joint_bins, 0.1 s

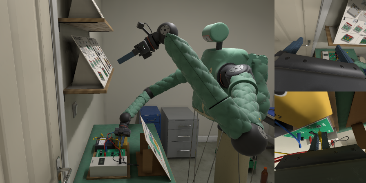R joints 40 51 -68 109 66 -37 -15, 706 -130 87, 33 63 -70, -89 45 -1, 12. L joints 60 53 -19 118 -112 83 23, 767 339 723, 78 -37 -50, -40 -91 4, 110. Torso joints 848. Base. Camera 957 1260 793, -25 -94 -22, -97 26 0

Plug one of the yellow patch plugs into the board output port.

128 127 128 127 128 128 128 1 128 128 128 128 128 128 128 255 128 128 128 128
